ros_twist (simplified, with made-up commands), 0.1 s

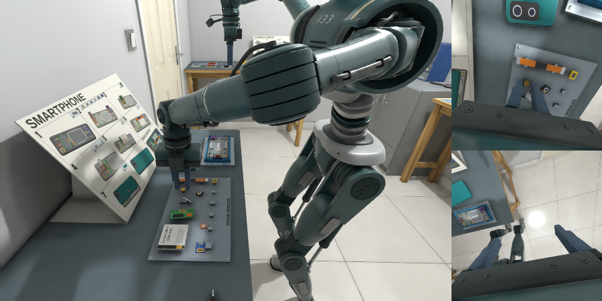R 359 -289 1131, 0 0 -100, 0 -100 0, 110. L 480 225 883, 0 0 -100, -100 -1 0, 19. Base. Camera 347 716 1280, 3 -86 -50, -100 -3 0

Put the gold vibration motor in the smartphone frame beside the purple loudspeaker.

right_twist: {linear: {x: 0.000, y: 0.000, z: 0.000}, angular: {x: 0.00, y: 0.00, z: 0.00}}
right_gripper: {position: 0.110}
left_twist: {linear: {x: 0.000, y: 0.007, z: -0.026}, angular: {x: 0.00, y: 0.00, z: 0.00}}
left_gripper: {position: 0.019}
cmd_vel: {linear: {x: 0.000, y: 0.000}, angular: {z: 0.00}}
